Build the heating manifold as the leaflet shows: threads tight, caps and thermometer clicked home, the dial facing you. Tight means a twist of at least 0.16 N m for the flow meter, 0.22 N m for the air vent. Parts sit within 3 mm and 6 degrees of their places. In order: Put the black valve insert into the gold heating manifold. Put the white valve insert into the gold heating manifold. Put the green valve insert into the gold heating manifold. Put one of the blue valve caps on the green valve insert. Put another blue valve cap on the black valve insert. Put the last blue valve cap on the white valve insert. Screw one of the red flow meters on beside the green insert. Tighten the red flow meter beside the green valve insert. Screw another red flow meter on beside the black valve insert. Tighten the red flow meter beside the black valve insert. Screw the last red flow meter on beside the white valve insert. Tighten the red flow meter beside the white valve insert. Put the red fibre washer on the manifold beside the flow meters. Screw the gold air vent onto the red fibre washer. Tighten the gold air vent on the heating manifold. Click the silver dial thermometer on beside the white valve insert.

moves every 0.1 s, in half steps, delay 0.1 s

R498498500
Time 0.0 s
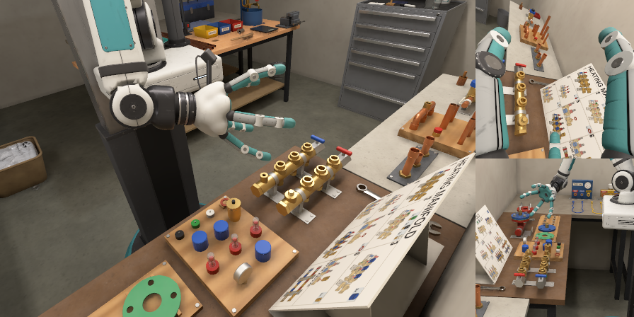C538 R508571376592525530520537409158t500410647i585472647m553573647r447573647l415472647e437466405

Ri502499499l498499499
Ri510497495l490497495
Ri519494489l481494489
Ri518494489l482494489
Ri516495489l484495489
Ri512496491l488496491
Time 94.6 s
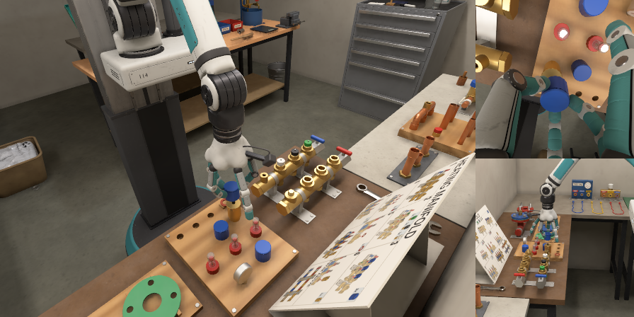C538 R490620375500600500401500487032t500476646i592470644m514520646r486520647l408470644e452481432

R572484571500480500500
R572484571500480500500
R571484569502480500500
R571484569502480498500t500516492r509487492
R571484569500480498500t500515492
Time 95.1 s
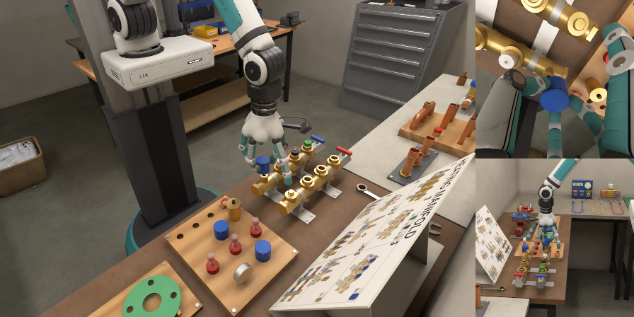C538 R511616395499600500405499469032t500476646i590471645m514520646r486520647l411471645e460478443

R572484571500480500500
R572484571502480500500
R571484569502480498500
R571484569502480498500
R571486569500480500500
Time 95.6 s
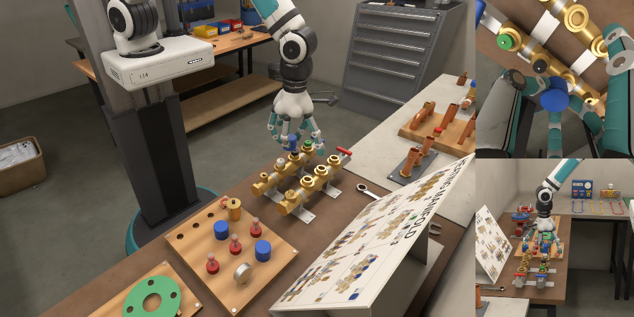C538 R531612415500600500413500451032t500476646i590471645m515520646r486520646l411471645e468478453

R562496561500480500500
R549510549502480500500
R528524529502484500500
R511530512500490498500
R501520504500494498500
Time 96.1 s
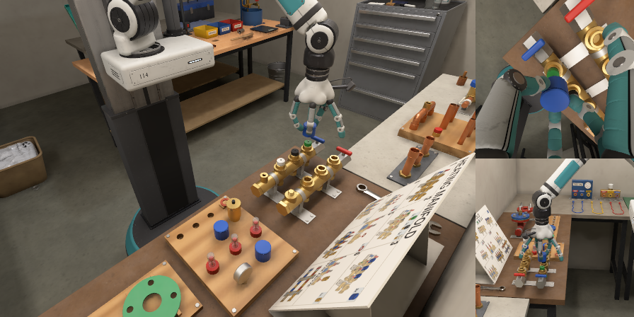C538 R546614429499600500423499436032t500476646i590471645m515520646r486520646l411471645e476483459

hold
hold
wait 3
R496496499
hold
hold
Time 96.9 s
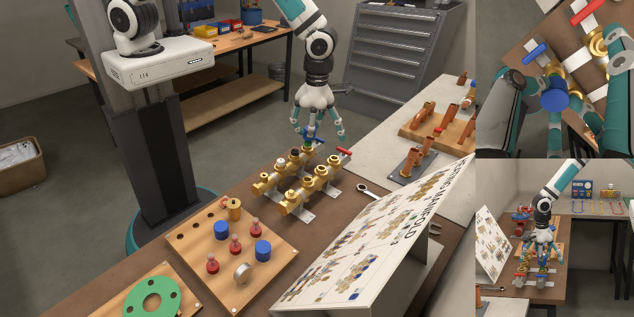C538 R547616430500600500425500434032t500476646i590471645m515520646r486520646l411471645e477484459

hold
R496508501
R496520503
R496528503
R498528500
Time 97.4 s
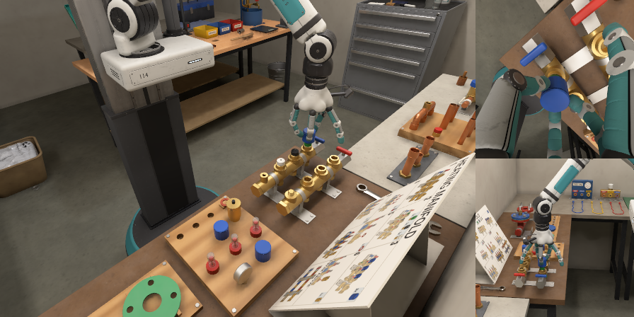C538 R547619430500600500425500434032t500476646i590471645m515520646r486520646l411471645e478485458

R498524498
R496520501
R496518501
R498514500
R498514500
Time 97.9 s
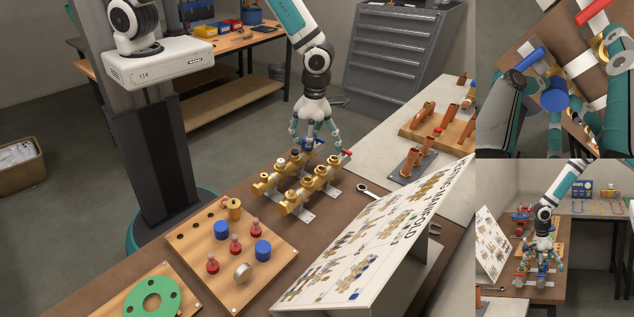C538 R547626430500600500425500434032t500477646i590471645m515520646r486520646l411471645e481489457

R496514501t500516491m491488493r510486492
R496508501t500519489m490486491r512484490
R496500501t500523487m488483490r514481488
R496494501t500525485m487481488r515479486
R496490501t500525484
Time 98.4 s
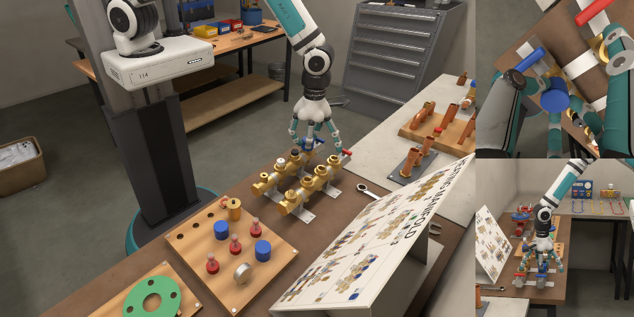C538 R547626430500600500425500434032t500477645i590471645m514520646r486520646l411471645e481490457

R498490500t500523486i499501500m487483489r514481487l501500501
Rt500524486m487482489r514480487
Rt500525485m486481488r515480486
hold
Rt500524485
R498494500t500524486m487482488r514480487
R498496500t500518490m490486492r511485491
Rt500506497m496495497r504495497
Rt500499500m501500500r500501500
hold
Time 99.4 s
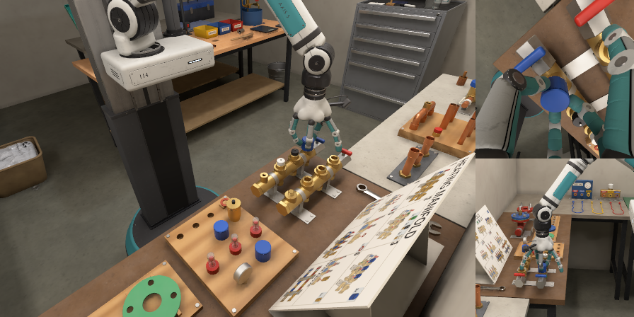C538 R547626430500600500425500434033t500476646i589471645m515521646r485521647l411471646e481490457

R496498501m501500500r500500499
Rt500500499m500500499r500500499
Rt500497500i502499499m501502500r498502500l498499499
Rt500496500m502503500r498503500
Rm502503500
Rt500498500i510497495l489497494
R498494500t500498500i513496492m501501500r499501500l487496492
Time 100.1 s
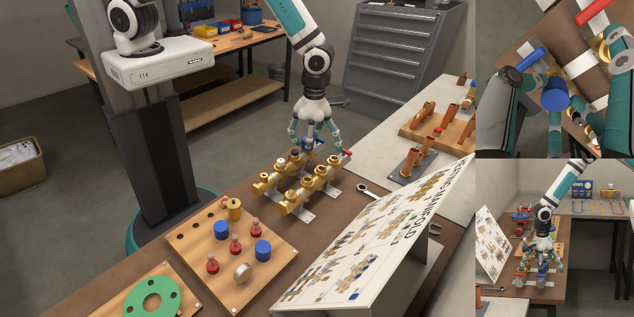C538 R546626430500600500425500434042t500471646i590471644m517524646r483524646l410470645e481490457

R498480500t500498500i513496492m501501500r499501500l484495489
R496460499500500498500i512496492r499501500l488496491
R486438491496502489500t500499501i509497494r499501500l490497492
R473428479491504477500t500499501i507498494
R451448461486508472500
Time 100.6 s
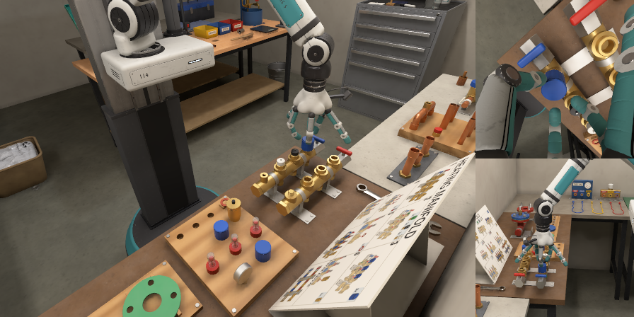C538 R546618429503600498424501434046t500469646i609465633m518526646r482526646l391465632e477484458

R433476442483510469500i503499497l498499498
R425500432479510470500
R422510426478510472500
R424514428476510472500
R422516428474510473500
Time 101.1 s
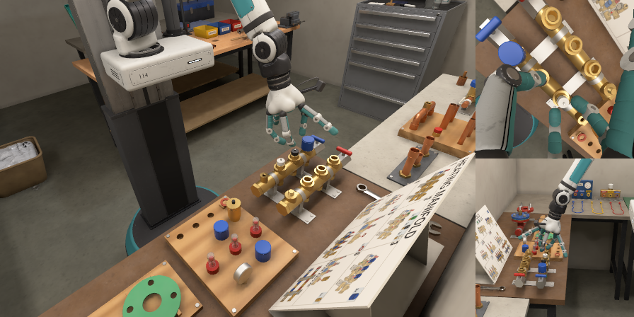C538 R530613413530594481421513440047t500468647i613464629m518526646r481526646l388463629e460471456

R422514428473510477500
R419514423477512486500
R421514424490512502500
R425512425508512517500
R427512423517512525500
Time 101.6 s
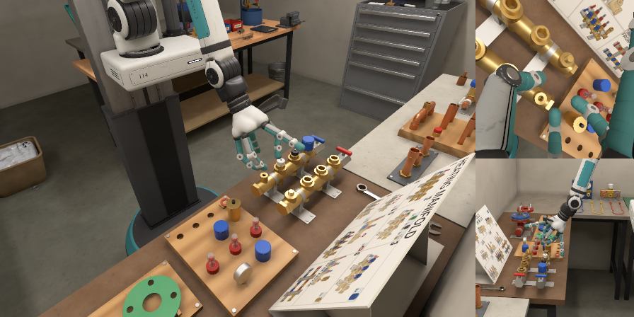C538 R510617392540583461418514445047t500468647i613464629m519526646r481526646l387463629e454472446

R427512423522512528500
R425512424526510527500
R423510422530510525500
R427512425529510523500
R438516435529510521500
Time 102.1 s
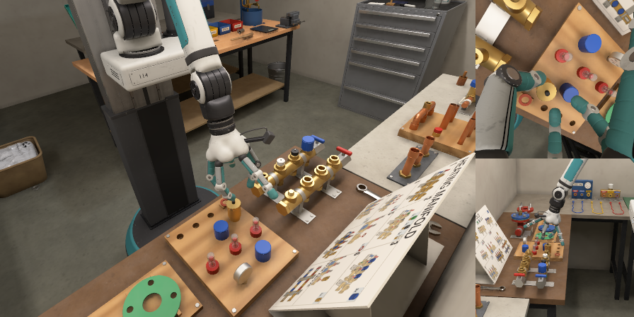C538 R490621371515596478410504456047t500468647i613464629m519526646r481526646l387463629e448477434

R459524457528508517500
R479528480523506514500
R493518493514502509500
R498504500
hold
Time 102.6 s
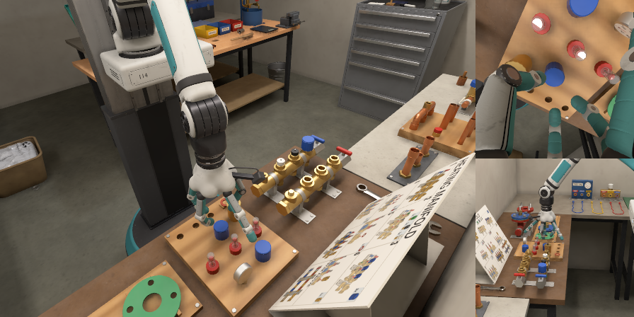C538 R480627361500600500408500462047t500468647i613464629m519526646r481526646l387463629e448489422

hold
hold
hold
R500500500
hold
R500500502
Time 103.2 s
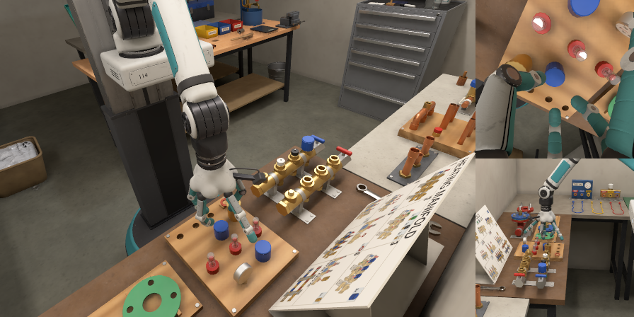C538 R480627362500600500408500461047t500468647i613464629m519526646r481526646l387463629e448489422

hold
hold
hold
R498516500
R498538498
R498554500
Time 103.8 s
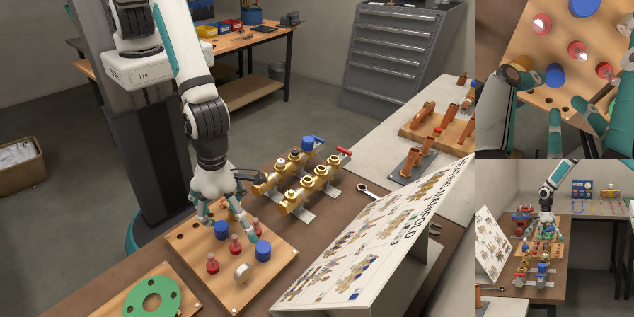C538 R480629362500600500408500461047t500468647i613464629m519526646r481526646l387463629e449490422

R498558500t500502500m499499500r501499500
R498544502t500506500m497496500r503496500
R498526502m495493500r505493500
R498510502t500506500m497496500r503496500
R498502500t500505500m497496500r503496500
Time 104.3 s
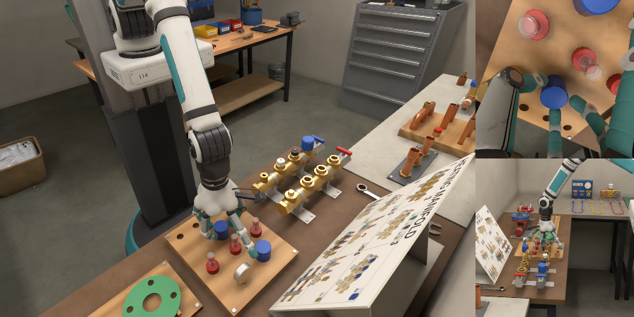C538 R480641361500600500408500461039t500473647i613464629m516522647r484523647l387463629e451498417

Rt500505497i499500500m498497498r502496498
Rt500515491i495501504m492489493r508488493l505502504
Rt500523486i494502505m488483488r512483488l506502505
Ri494502505r512483489l506502505
Rt500525485i494502505m487481488r514481487l506502505
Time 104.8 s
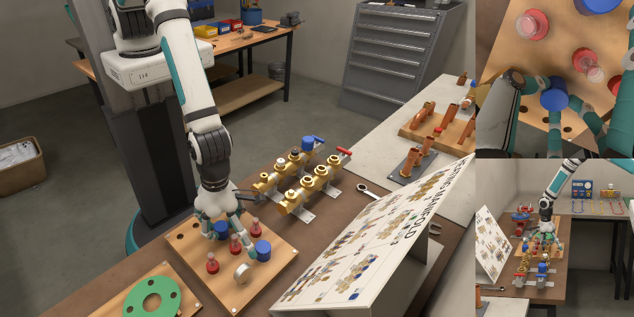C538 R480642361500600500408500461032t500476646i609465632m514520646r486520646l391464632e451498417

R496496503t500526484i494502505m486481487r515481487l506502505
Rt500527483i494502504r515480486l506502504
Rt500526483i494502504m485480486l506502504
Ri494502504l506502504
Ri493502504l507502504
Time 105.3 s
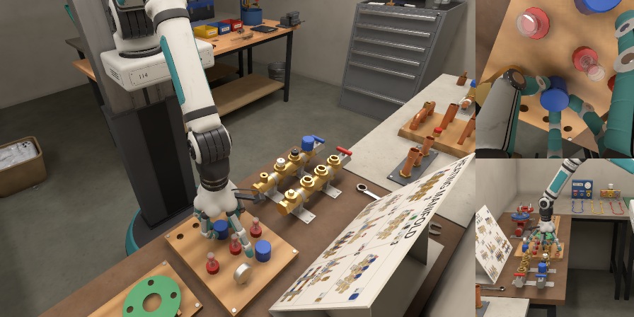C538 R480642362500600500408500461031t500477645i600468639m514519645r486520646l400467639e451498417

R498488500i493502504l507502504
R498470500i493502504l506502503
R500446502500504500500l505502503
R503422505500506500500
R516416519500510500500
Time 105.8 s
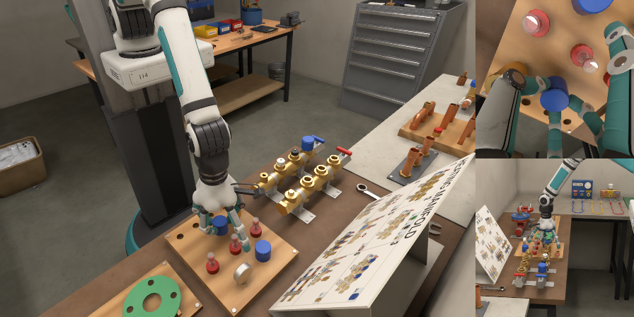C538 R480636362500600500407500463031t500477645i591470645m514520645r486520646l409470644e450494419

R535426540500516500500
R555446558500518500500
R567466570500518500500
R571480575502518500500
R571484577502518500500
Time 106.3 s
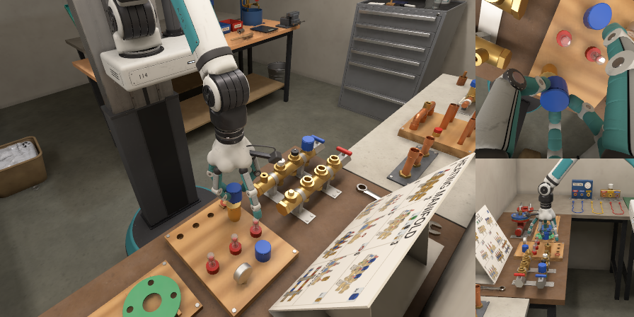C538 R492619373500600499403500476031t500477645i590471645m514520645r486520646l411471645e452482431

R571486577500518500500
R571486577500518500500
R571486575502520498500
R571486575502520498500
R571486575500518500500
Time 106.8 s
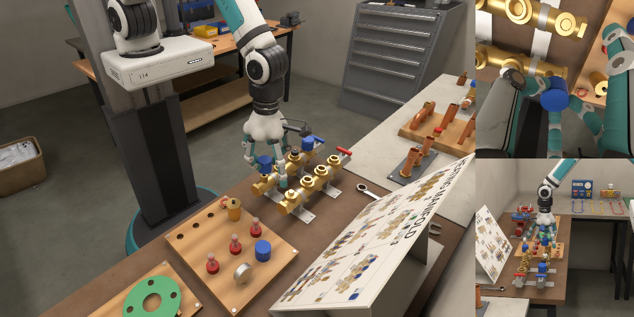C538 R512615395500600500400500494031t500477645i590471645m514520645r486520646l411471645e460478443

R571486575500518500500r516480486
R568488572502518498500
R560490565502518498500
R545502550502516500500
R526518527500512500500
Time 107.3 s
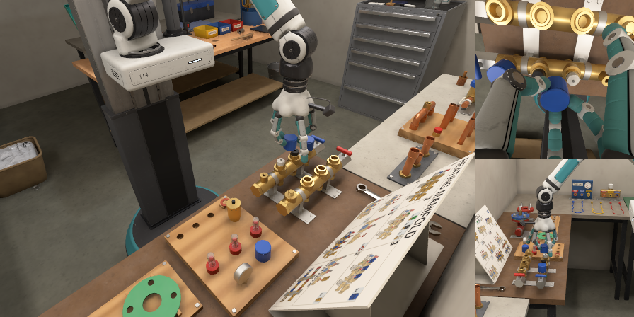C538 R531612415500600500401500511031t500477645i590471645m514520645r486520646l411471645e468478453

R508522511500508500500
hold
hold
R496498501
hold
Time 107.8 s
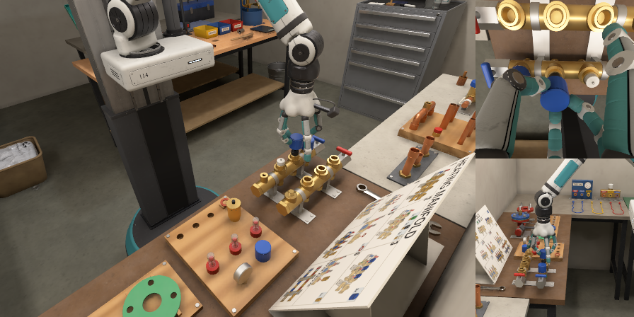C538 R535616419500600500402500518031t500477645i590471645m514520645r486520646l411471645e471481454

R498504500
R498514502500500498500
R496524503t500526484m484480485r516480485
R496530501
R498528500
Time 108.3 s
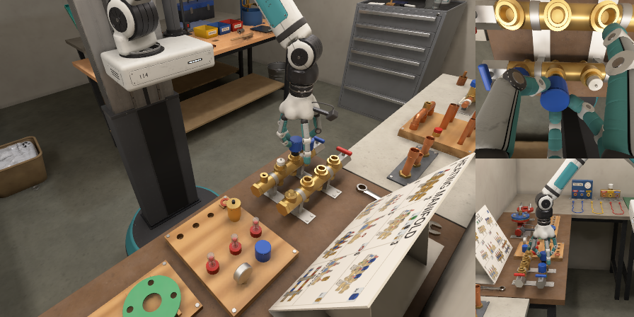C538 R535619419500600500402500518031t500477645i590471645m514520645r486520646l411471645e473482453

R498524500
R498518500
R498516500
R498516500
R498516500
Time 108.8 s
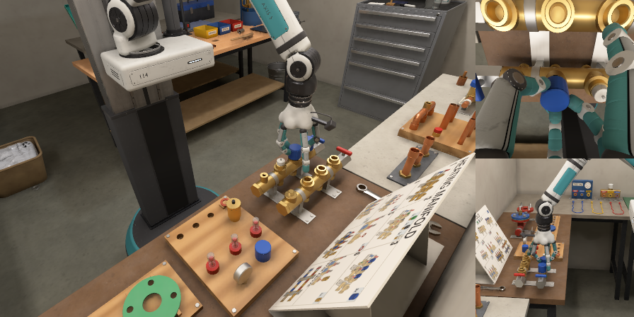C538 R535626419500600500402500518031t500477645i590471645m514520645r487520645l411471645e476486451

hold
R498506500t500526483m485479486r514479486
R498500500
R498494500
R498492502
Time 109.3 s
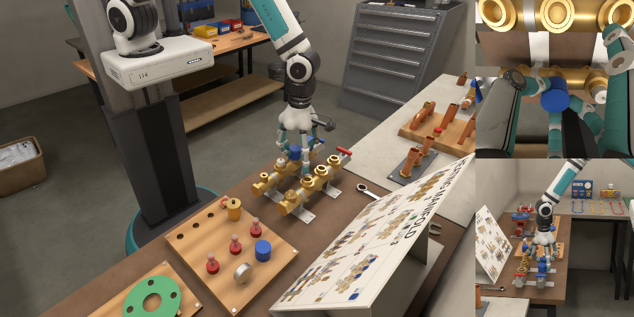C538 R535626419500600500402500518031t500477645i590471645m514520645r486520645l411471645e476487451

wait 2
R498496500
R498498500t500521488m488484490r511484490
Rt500507496m496494497r504494497
Rt500499500m500500501r500500501
Rm500501500r500501500
hold
R498500500t500500499m500500499r500500499
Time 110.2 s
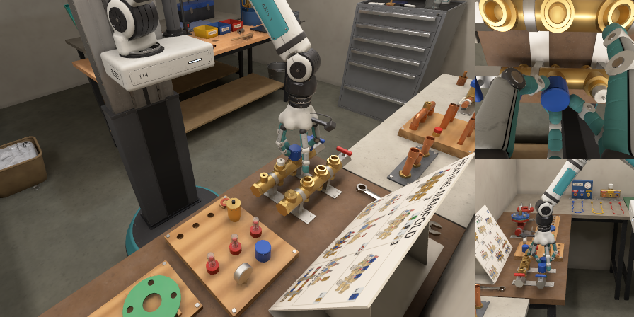C538 R535626419500600500402500518036t500475646i590471645m516522646r486522646l411471645e476486451

Rt500498499m501501499r498501499
Rt500497500m501502500r498502500
Rt500498500m501502500r498502500
Rm501501500r500501500
Rt500497501i511496494m501502501r498502501l489496493
R498490500i516495490m501502501l487496492
R498480500t500497501i516495489m501502501l485495490
R496466501i513496490m501501500l486495490
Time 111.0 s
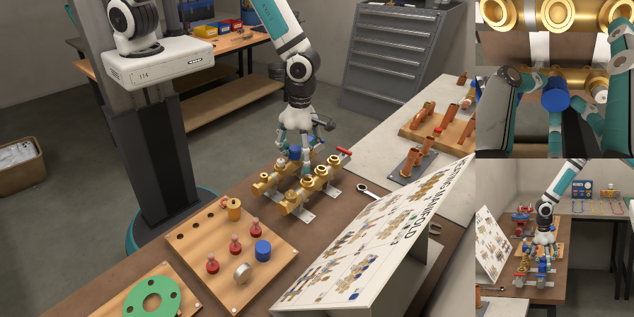C538 R535626419500600500402500518044t500471646i598468641m518525646r483525646l403468641e475486452

R496456499t500498500i509497493r499501500l489497492
R495446495496496493500l493498494
R489442488490490484500i502499498
R483442477486482480500i501500499
R479448466481478479500l497499497
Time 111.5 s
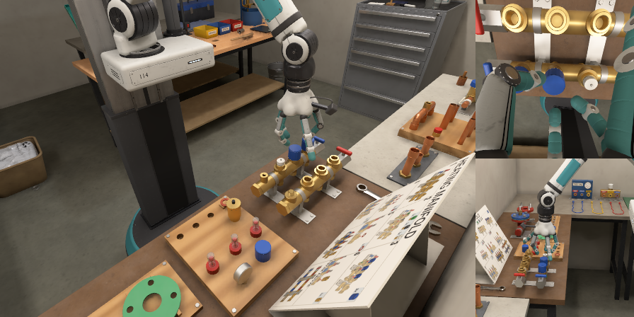C538 R534614417506600496401507514047t500468646i611464630m518526646r482526646l389464631e468478455

R477462456479478480500
R473476448478478480500i502499498
R472488442474478483500
R471496441472478485500
R472500442471478486500i501500499
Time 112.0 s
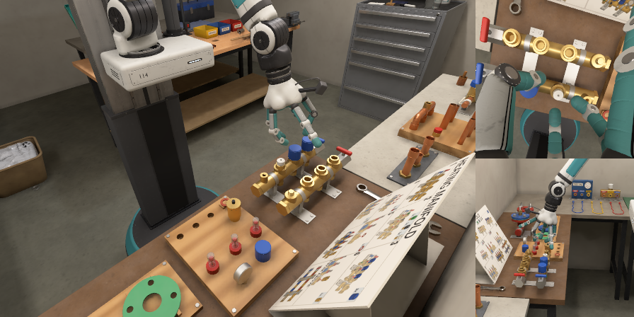C538 R529605404527594480404525490047t500468646i612463630m518526646r482526646l389464631e457469455

R470502443469480488500
R469502441470480492500
R469502441471482496500
R469502439476482505500i502499498
R469500437482484512500
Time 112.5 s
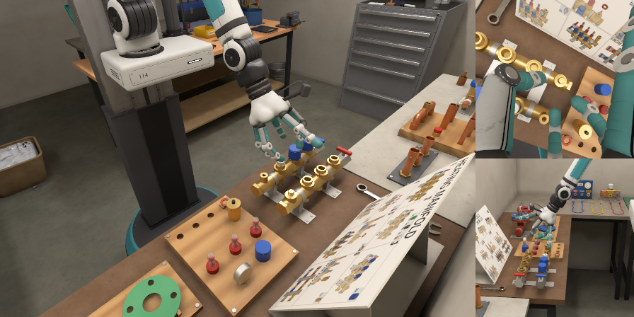C538 R522605388541583463411528463047t500468646i611464631m518526646r482526646l389464631e453470450

R471500439486484513500
R471500439487482515500i501500499
R471500439487482515500
R471502439487482515500
R471500439494482520500
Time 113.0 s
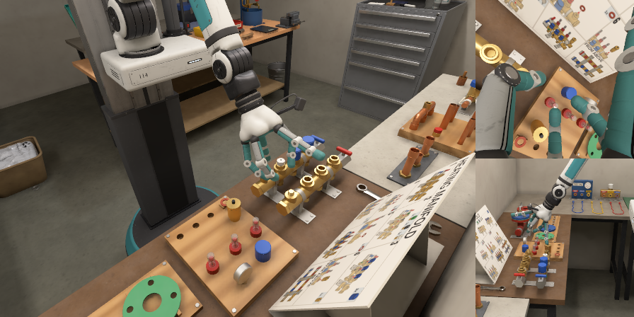C538 R515606371538582457417510446047t500468646i612463630m518526646r482526646l389464631e452473443

R473500438503482526500
R473506438510482529500
R473514440514480528500
R477526446515478525500
R480538453517478525500
